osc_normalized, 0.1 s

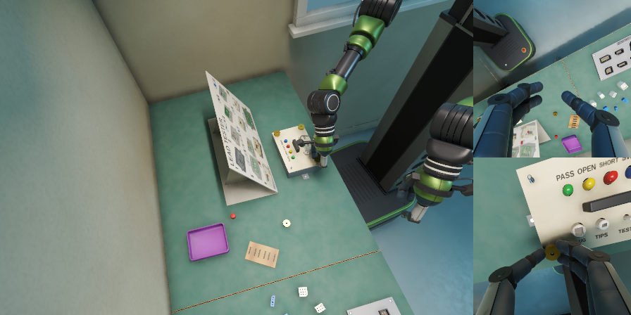R 417 38 63, -2 0 -100, -29 -96 1, 15, tips 0 -18 145, 12 14 146, -12 14 146. L 389 330 268, 0 0 -100, 65 76 0, 29, tips 0 23 145, 12 -22 147, -12 -23 147. Base. Camera 810 422 926, -13 -51 -85, -92 38 -9

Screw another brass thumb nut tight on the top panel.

[0.002, -0.002, 0.001, -0.001, 0.006, 0.162, 0.98, 0.000, -0.038, 0.013, 0.000, 0.028, 0.009, 0.000, 0.031, 0.009, 0.000, 0.000, 0.000, 0.000, 0.000, 0.000, 0.54, 0.000, 0.000, 0.000, 0.000, 0.000, 0.000, 0.000, 0.000, 0.000, 0.000, 0.000, 0.000]
